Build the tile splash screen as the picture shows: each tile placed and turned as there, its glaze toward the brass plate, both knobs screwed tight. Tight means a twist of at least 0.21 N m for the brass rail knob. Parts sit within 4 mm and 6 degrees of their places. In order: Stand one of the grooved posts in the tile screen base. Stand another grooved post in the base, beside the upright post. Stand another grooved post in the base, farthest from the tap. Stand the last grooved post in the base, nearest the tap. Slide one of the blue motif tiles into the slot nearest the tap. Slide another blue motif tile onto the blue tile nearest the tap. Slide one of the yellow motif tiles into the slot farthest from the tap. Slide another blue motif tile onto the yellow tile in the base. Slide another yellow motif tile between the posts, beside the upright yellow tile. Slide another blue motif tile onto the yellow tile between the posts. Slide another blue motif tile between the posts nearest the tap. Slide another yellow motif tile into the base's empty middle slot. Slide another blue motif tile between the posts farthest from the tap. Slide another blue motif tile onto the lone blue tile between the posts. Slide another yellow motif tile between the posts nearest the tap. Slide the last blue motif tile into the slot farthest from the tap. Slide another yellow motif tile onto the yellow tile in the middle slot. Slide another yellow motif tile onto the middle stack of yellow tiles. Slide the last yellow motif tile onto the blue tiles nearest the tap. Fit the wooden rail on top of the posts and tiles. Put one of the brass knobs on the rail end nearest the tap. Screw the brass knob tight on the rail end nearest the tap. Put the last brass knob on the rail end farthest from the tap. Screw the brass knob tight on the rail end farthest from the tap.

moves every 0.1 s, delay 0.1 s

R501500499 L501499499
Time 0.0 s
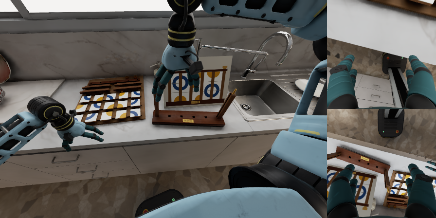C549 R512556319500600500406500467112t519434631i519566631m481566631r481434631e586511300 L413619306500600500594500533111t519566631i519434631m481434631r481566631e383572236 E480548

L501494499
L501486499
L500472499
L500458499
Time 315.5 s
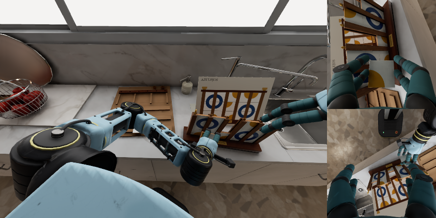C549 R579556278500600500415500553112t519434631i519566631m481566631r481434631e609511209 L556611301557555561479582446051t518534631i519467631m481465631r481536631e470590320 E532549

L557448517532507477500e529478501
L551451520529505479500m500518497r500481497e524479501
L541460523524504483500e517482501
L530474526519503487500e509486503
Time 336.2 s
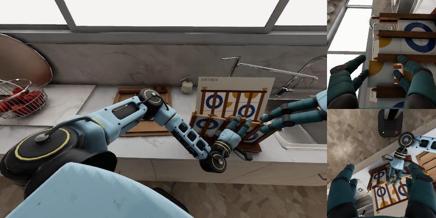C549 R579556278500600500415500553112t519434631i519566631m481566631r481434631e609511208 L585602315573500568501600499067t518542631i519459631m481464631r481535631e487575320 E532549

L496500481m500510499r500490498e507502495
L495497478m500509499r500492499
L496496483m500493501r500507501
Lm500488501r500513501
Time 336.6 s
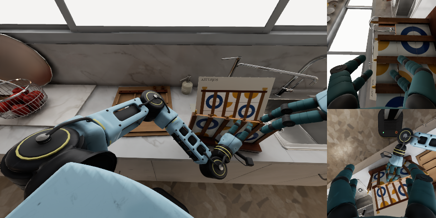C549 R579556278500600500415500553112t519434631i519566631m481566631r481434631e609511208 L584603310573500568500600499067t518542631i519459631m481472630r481526630e489575318 E532549

L498499496m500488501r500514501
Lm500492500
hold
hold
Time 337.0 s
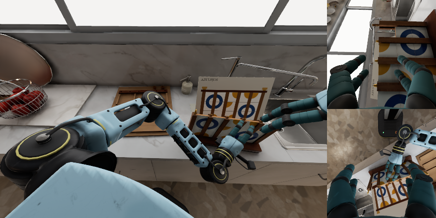C549 R579556278500600500415500553112t519434631i519566631m481566631r481434631e609511208 L583603307573500568500600499067t518542631i519459631m481461631r481539631e490576318 E532549

hold
L492500500501503505500
L484502500501506512500
L475503497501510520500
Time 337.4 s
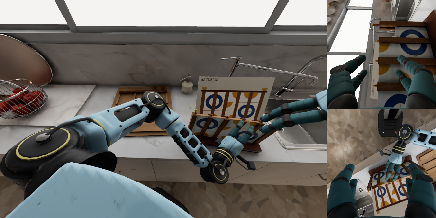C549 R579556278500600500415500553112t519434631i519566631m481566631r481434631e609511208 L583603307574501568500600499067t518542631i519459631m481459631r481541631e489575318 E532549

L469503494500512526500e473471523
L463505491500514532500e470463524
L458506490499516537500e466458523
L452508492497518540500e460453521
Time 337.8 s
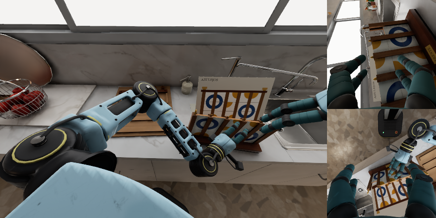C549 R579556278500600500415500553112t519434631i519566631m481566631r481434631e609511208 L575604306579519559475597502067t518542631i519459631m481459631r481541631e482568325 E532549

L448509496495519541500
L443511501493520541500
L439512506492520540500
L434512512490521539500e436451502
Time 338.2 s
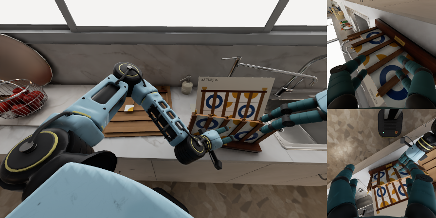C549 R579556278500600500415500553112t519434631i519566631m481566631r481434631e609511208 L560609304572554542437577508067t518542631i519458631m481459631r481541631e468554331 E532549

L430512518489522538500e435454495
L427512524487523536500e434460489
L426512530486524534500e437473486
L425511535485525531500e441492485
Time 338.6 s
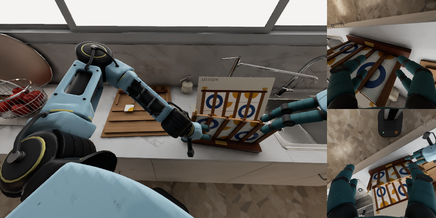C549 R579556278500600500415500553112t519434631i519566631m481566631r481434631e609511208 L538614309550584521414547520067t518542631i519458631m481459631r481541631e448539331 E532549

L425511539484526529500e448510487
L425511542485526527500e460516489
L425512544485527526500
L425512546486527524500e481516494
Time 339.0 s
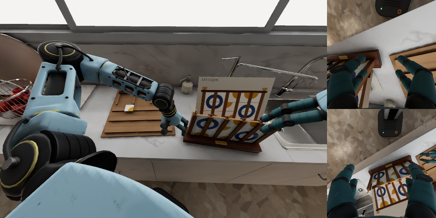C549 R579556278500600500415500553112t519434631i519566631m481566631r481434631e610511208 L514618321523597497411522539067t518542631i519458631m481459631r481541631e429539327 E532549

L426511548487527523500
L427510550489528522500
L428509552490528521500
L429509553491529520500e506509504
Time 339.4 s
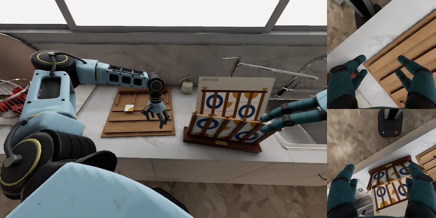C549 R579556278500600500415500553112t519434631i519566631m481566631r481434631e610511208 L491622336496598481422509562067t518542631i519458631m481459631r481541631e423544325 E532549

L430508554492530519500
L431508555493531518500
L432508556494531517500
L435508555495532516500
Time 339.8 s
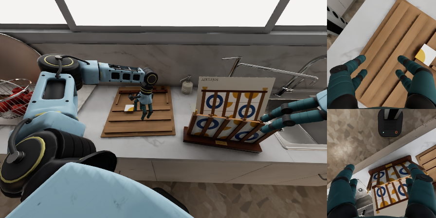C549 R579556278500600500415500553112t519434631i519566631m481566631r481434631e610511208 L468624353470593477445503583067t518542631i519458631m481459631r481541631e425546326 E532549

L439507553497532515500
L446508547498530514500
L455509540500527513500e506512504
L467511529501522512500e505513503
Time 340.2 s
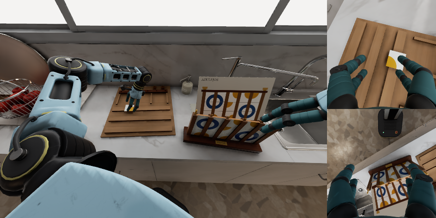C549 R579556278500600500415500553112t519434631i519566631m481566631r481434631e610511208 L449627370451586485475502597067t518542631i519458631m481459631r481541631e428549327 E532549

L478511520502517510500e505512503
L488508511502511507500e505508502
Le504505500
hold
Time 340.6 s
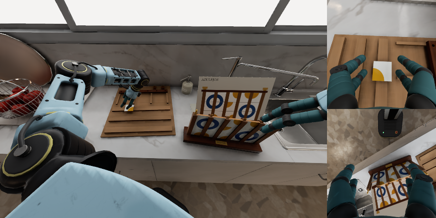C549 R579556278500600500415500553112t519434631i519566631m481566631r481434631e610511208 L440630379440580497495500600067t518542631i519458631m481459631r481541631e429552328 E532549

hold
hold
L500499498500500500500
L500504498
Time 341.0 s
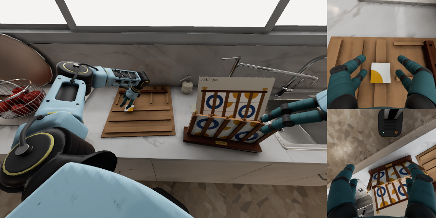C549 R579556278500600500415500553112t519434631i519566631m481566631r481434631e610511208 L439631379438579499497500600067t518542631i519458631m481459631r481541631e429553328 E532549

L500512498
L500520499500501500500
L500524499
L500524499
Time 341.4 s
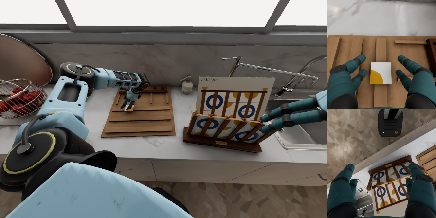C549 R579556278500600500415500553112t519434631i519566631m481566631r481434631e610511208 L439634379438579498497500600067t518542631i519458631m481459631r481541631e430554328 E532549

L500521498
L500515498
L500508498
hold
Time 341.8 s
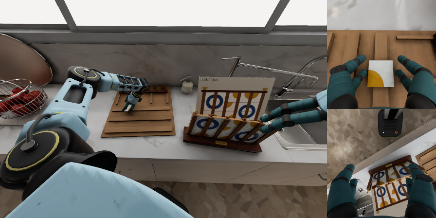C549 R579556278500600500415500553112t519434631i519566631m481566631r481434631e610511208 L439642379438579499498500600067t518542631i519458631m481459631r481541631e433558329 E532549

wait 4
L501499498
hold
hold
L501498498
hold
hold
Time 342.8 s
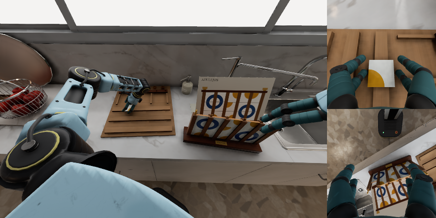C549 R579556278500600500415500553112t519434631i519566631m481566631r481434631e610511208 L440642379438579499498500600067t518542631i519458631m481459631r481541631e433558329 E532549

hold
Lt500495500i500505500m500505500r500495500
hold
Lt500495500m500505500r500495500
Lt500495500i500505500m500505500r500495500
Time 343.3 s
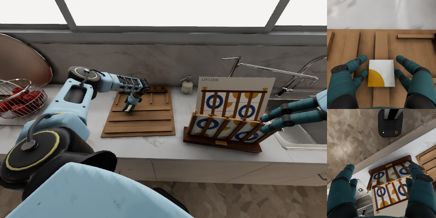C549 R579556278500600500415500553112t519434631i519566631m481566631r481434631e610511208 L440642379438579499498500600059t518538631i519462631m481462631r481538631e433558329 E532549

Li500506500m500506500r500494500
Lt500488498i500520496m500520496r500480496
Lt500480495i500532490m500534490r500466490
Lt500502500i500497500m500503500r500498500
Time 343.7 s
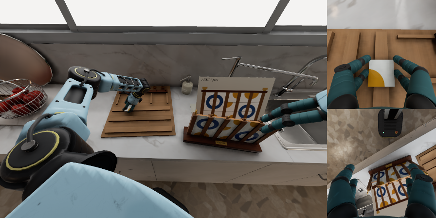C549 R579556278500600500415500553112t519434631i519566631m481566631r481434631e610511208 L440642379438579499498500600038t518529630i519474630m481464631r481535631e433558329 E532549

Lr500498500
hold
Lm500504500r500496500
Lm500505500r500495500
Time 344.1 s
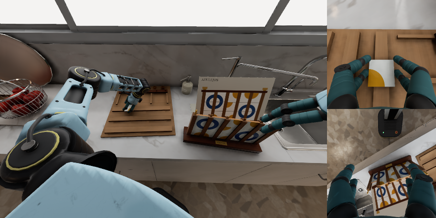C549 R579556278500600500415500553112t519434631i519566631m481566631r481434631e610511208 L440642379438579499498500600048t518533630i519469631m481463631r481537631e433558329 E532549

hold
Lm500506500r500494500
hold
Lm500507500r500493500
hold
L500493499m500508499r500492499
L500486498
L500476497m500509499r500491499
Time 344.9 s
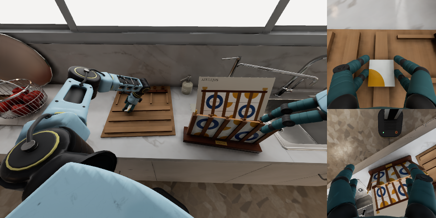C549 R579556278500600500415500553112t519434631i519566631m481566631r481434631e610511208 L440641379438579499498500600051t518534631i519467631m481464631r481536632e433558329 E532549

L500469494
L499460489m500510499r500490498
Re500500501 L499454483e478481491
L499449479r500489499e477480489
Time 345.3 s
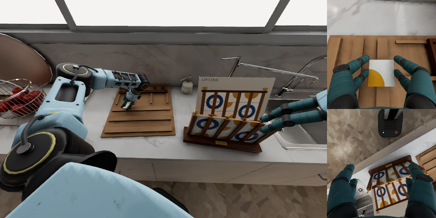C549 R579556278500600500415500553112t519434631i519566631m481566631r481434631e610511208 L440632377439579499498500600051t518534631i519467631m481464631r481536631e428554327 E532549

L499449477m500511499r500489499
L499455479
L499463482m500512498r500488498
L500476488
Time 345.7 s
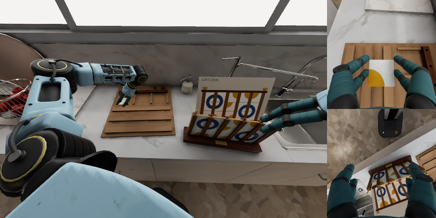C549 R579556278500600500415500553112t519434631i519566631m481566631r481434631e610511208 L440617371439579500499499600051t518534631i519467631m481464631r481536631e420548323 E532549

L500487493m500513498
Lr500487498
hold
Lm500514498
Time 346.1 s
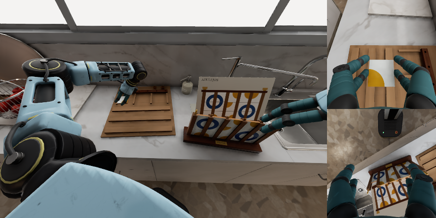C549 R579556278500600500415500553112t519434631i519566631m481566631r481434631e610511208 L439612369439579499498500600051t518534631i519467631m481464631r481536631e417547321 E532549

Lr500486498
hold
Lm500515497r500485498 B500501498
B499501495
Lm500516497 B498502492
Lr500484497 B498503491
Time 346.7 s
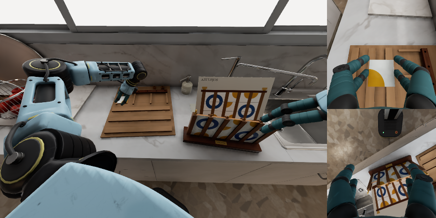C549 R579556278500600500415500553112t519434631i519566631m481566631r481434631e610511208 L439612369438579499498500600051t518534631i519467631m481465631r481536631e417547321 E532549

B498504489
Lm500516497 B497504487
Lm500517497r500483497 B497504484
B497504483
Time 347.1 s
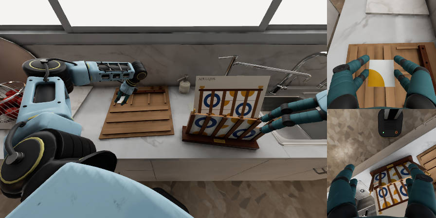C549 R579556278500600500415500553112t519434631i519566631m481566631r481434631e610511208 L439612369438579499498500600051t518534631i519467631m481465631r481536631e417547321 E532549

Lr500482497 B497505483
Lm500518497 B496505483
B496505482
Lr500481497 B496505482
